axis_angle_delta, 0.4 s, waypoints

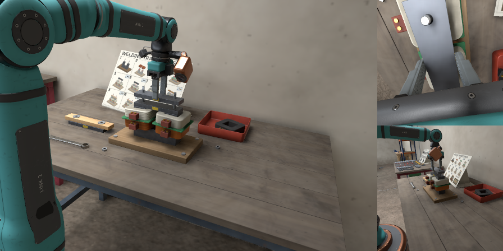R 607 67 203, -1 1 -100, 99 16 -1, 50. Camera -224 -523 520, 81 44 -39, 51 -86 8

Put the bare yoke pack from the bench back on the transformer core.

position: 0.0 0.0 -1.9; gripper: 4.0
